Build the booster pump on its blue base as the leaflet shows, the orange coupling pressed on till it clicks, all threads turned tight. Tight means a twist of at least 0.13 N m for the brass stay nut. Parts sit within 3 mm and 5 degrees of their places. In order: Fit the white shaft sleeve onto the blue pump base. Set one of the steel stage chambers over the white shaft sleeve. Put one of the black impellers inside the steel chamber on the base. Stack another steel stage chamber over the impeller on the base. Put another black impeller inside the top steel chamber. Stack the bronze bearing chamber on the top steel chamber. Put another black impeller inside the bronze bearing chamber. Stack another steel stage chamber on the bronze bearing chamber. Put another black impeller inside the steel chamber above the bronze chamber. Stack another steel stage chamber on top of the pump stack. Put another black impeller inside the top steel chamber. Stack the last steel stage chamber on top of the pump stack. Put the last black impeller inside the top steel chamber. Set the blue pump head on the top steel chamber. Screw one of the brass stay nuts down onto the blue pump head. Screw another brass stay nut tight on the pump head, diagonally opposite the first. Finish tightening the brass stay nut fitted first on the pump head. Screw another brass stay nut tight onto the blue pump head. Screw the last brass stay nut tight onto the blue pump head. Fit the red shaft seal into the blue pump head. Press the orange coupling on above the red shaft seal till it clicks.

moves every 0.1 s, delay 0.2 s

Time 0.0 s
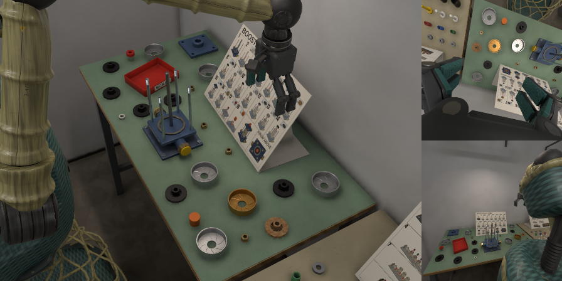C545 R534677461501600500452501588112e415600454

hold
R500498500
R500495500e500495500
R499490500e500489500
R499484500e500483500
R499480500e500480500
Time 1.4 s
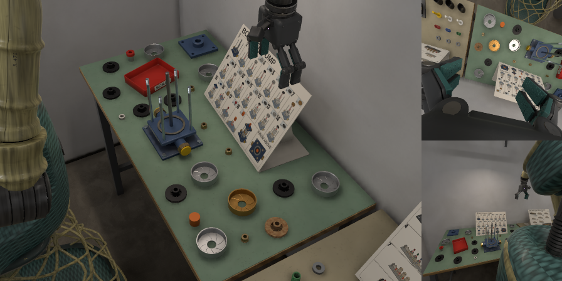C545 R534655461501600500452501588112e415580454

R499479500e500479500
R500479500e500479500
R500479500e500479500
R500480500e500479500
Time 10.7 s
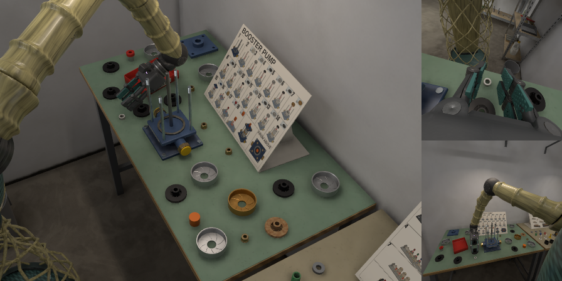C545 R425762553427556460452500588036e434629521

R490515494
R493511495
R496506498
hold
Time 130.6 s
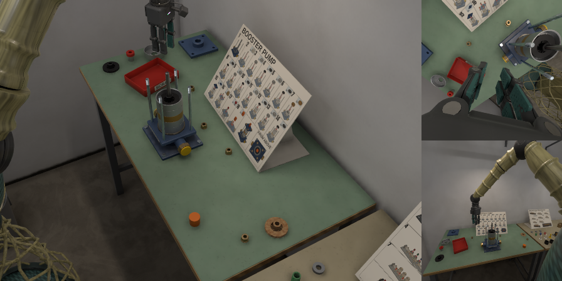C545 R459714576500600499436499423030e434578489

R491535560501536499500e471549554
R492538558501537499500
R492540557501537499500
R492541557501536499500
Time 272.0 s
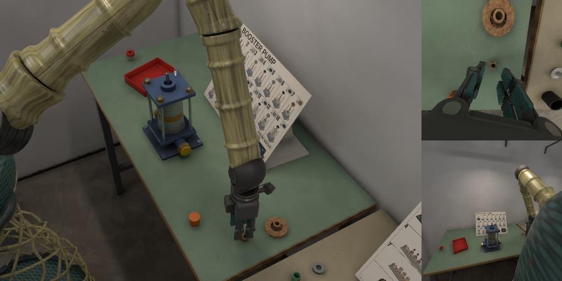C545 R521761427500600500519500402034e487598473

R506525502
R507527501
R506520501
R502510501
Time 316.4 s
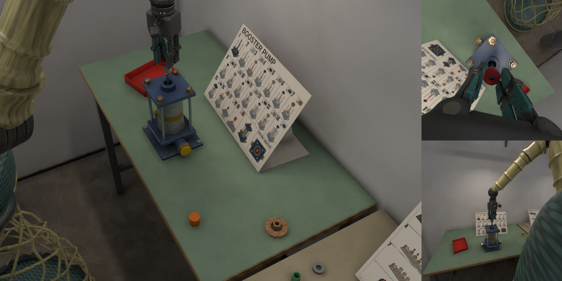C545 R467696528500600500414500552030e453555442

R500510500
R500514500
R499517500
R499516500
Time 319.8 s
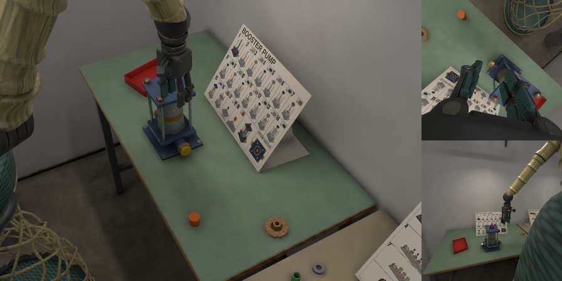C545 R478708487499600501427499568048e451552426

R514551454499509499500
R512552457499509499500
R511552458499509499500
R511551458499509499500
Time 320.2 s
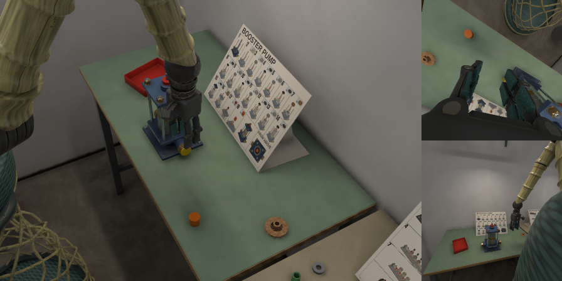C545 R484727470499600501435499576048e461559433

R511548461499508499500
R510543465499507499500
R508535471500506499500
R505528476500505499500
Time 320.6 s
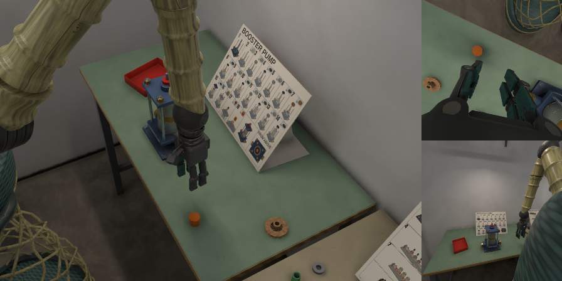C545 R488748453499600500445499584048e477573443

R504520482499504500500
R503514488499503500500
R501507494
hold
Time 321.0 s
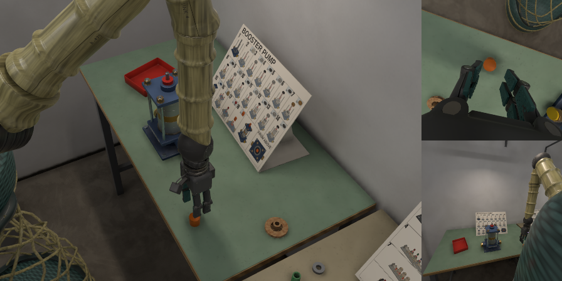C545 R491759443499600500451500587048e485582443

hold
hold
hold
hold
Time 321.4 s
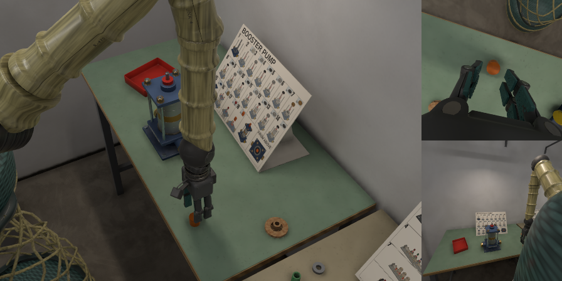C545 R491760442500600500452500588048e485583444

hold
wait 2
R499499501
hold
hold
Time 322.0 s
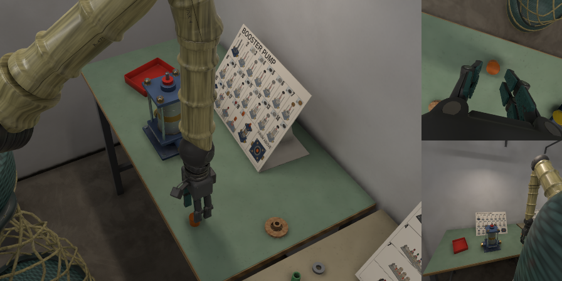C545 R491760442500600500452500587048e485583444

hold
R497511499
R495521498
R495524497
R496519498
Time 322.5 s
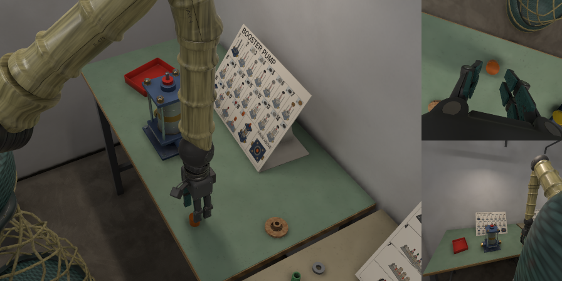C545 R490763442500600500452500588048e488587449

R496510498
hold
hold
hold
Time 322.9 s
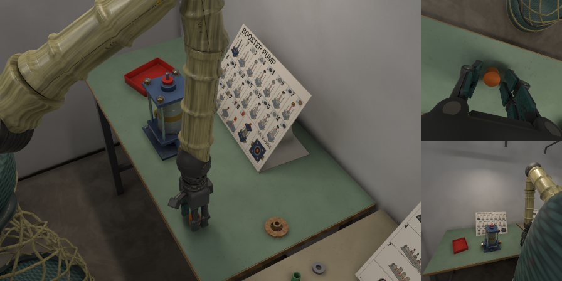C545 R489770441499600500452500588048e491593453

R500500500500500500472
hold
hold
hold
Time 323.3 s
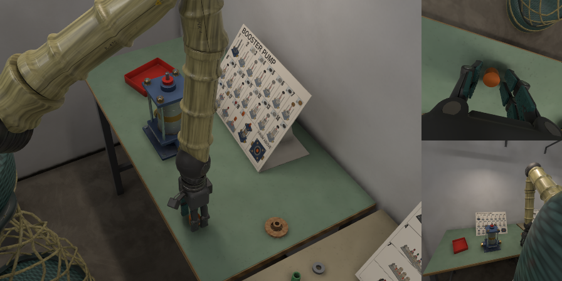C545 R489770441500600500452500588042e491593453

hold
hold
R499497500
R499483502
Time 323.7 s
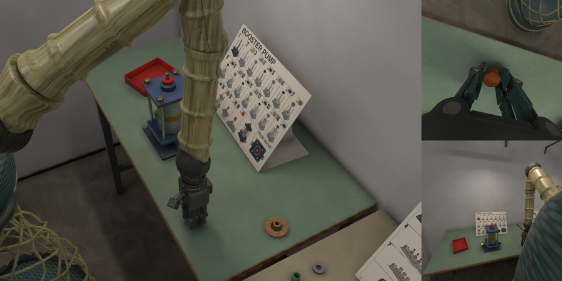C545 R489770441500600500452500588029e491593453

R498466507500501500500
R495454520500502500500
R492450534500503500500
R492450543500504500500
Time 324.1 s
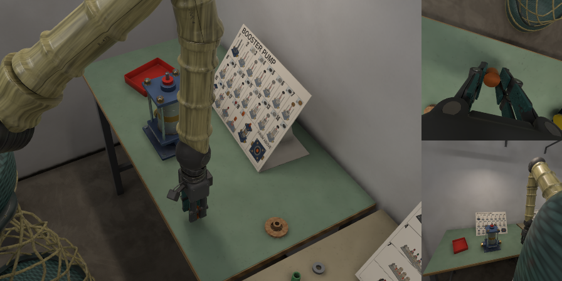C545 R488758445500600500453500588029e483580447

R491452547500505500500
R491453548500505500500e460465491
R491452548500504500500e463469486
R491453549501504501500e465473487
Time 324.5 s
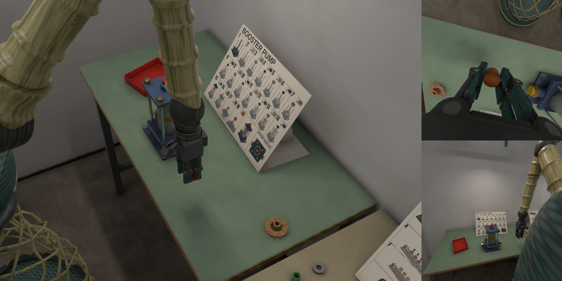C545 R484737464500600499459501591029e464562446

R491455551501505501500e467478492
R491458554501505501500e471483498
R490462557500505500500e475487505
R489467560500505500500e480492513
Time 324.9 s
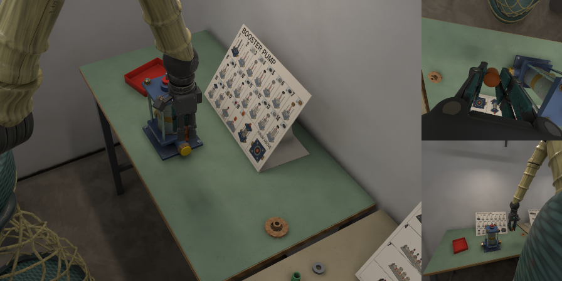C545 R480717486500600500465500594029e448552443

R489472561501504501500e483495519
R490478558501504501500e487498522
R492483552501504500500
R493487544501503500500
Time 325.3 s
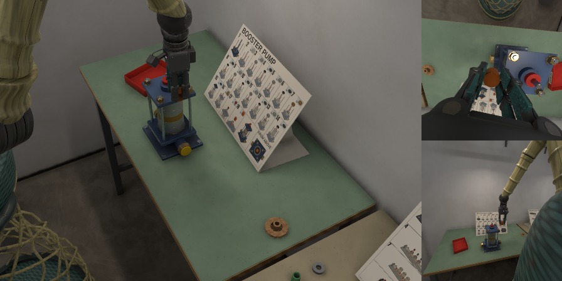C545 R476705510500600499472501596029e439549452

R494489536501502500500
R495493527501502501500
R497495518
R499497509
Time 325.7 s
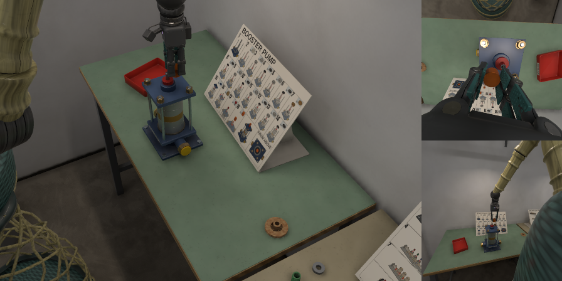C545 R473700526500600500475500597029e436550460

hold
hold
hold
hold
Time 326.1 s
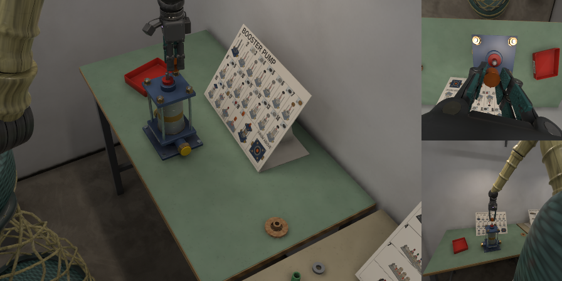C545 R473699529499600500476500597029e436550460

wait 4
R500500500
hold
R500500500
hold
hold
R494500499
R489501497
R488501497
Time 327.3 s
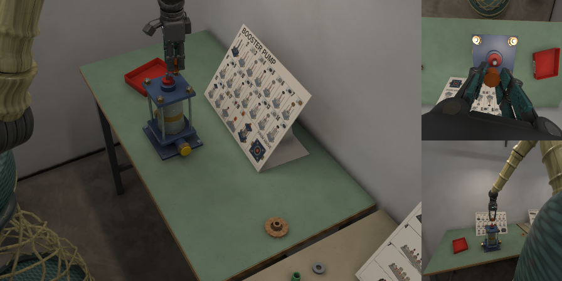C545 R471700528499600500476500597029e436550460

R490501498
R493503499
R495505499
R497506499
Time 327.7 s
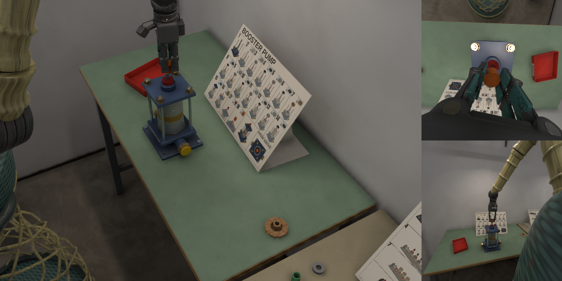C545 R468700527500600500476500597029e433549461

R498506499
R499504500
R500502500
hold
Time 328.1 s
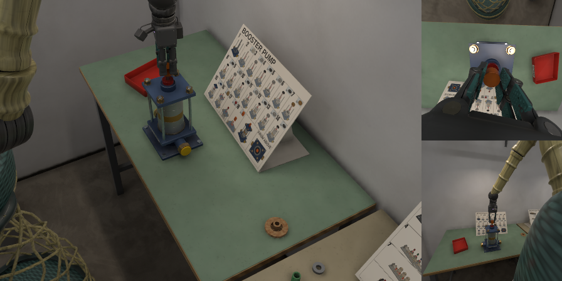C545 R467703527499600500476500597029e434550462

hold
R500504500
R500507500
R500509500
